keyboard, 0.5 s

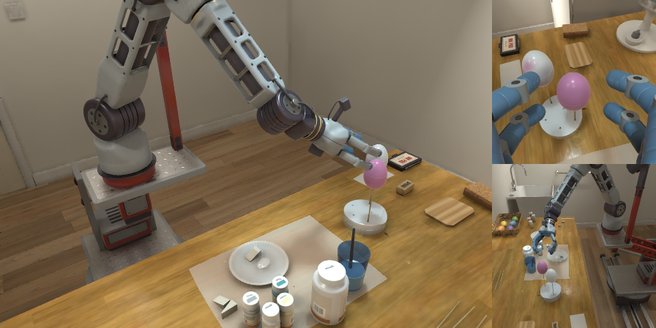R 259 433 775, 80 54 26, 30 0 -95, 63, tips 19 -40 146, 18 39 146, -18 39 146, -18 -39 146. Base. Camera 1460, -2 51 86, 100 5 0

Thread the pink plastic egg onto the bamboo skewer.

> a23 r46 s8 z37 thumb 0 -18 0 index 0 18 0 middle 0 18 0 ring 0 -18 0
